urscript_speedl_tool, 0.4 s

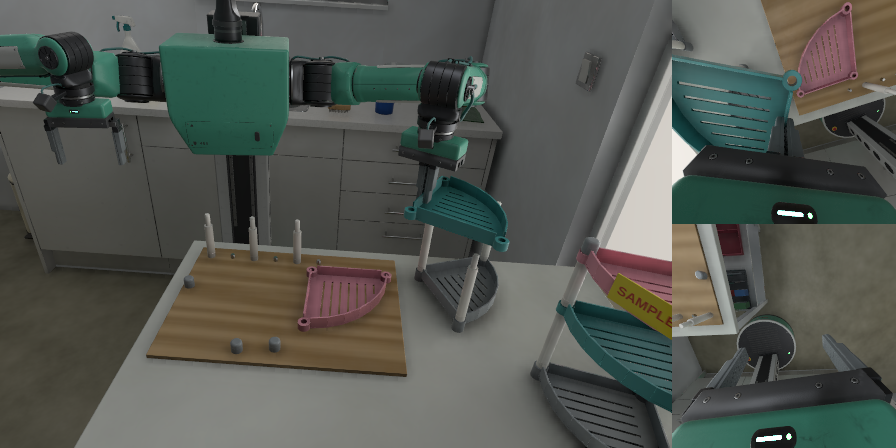R -493 396 882, 0 100 0, -100 0 -9, 110. L 190 390 769, -1 100 0, -84 0 54, 2. Base. Camera 631, 3 52 86, 100 -5 0

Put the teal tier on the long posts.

speedl(in_tool([0.000, -0.001, 0.000, 0.00, 0.00, 0.00]), a=5) # right
rq_move(0) # right
speedl(in_tool([-0.097, -0.069, -0.011, -0.01, 0.00, 0.70]), a=5) # left
rq_move(255) # left
set_base([0.000, 0.000, 0.000])
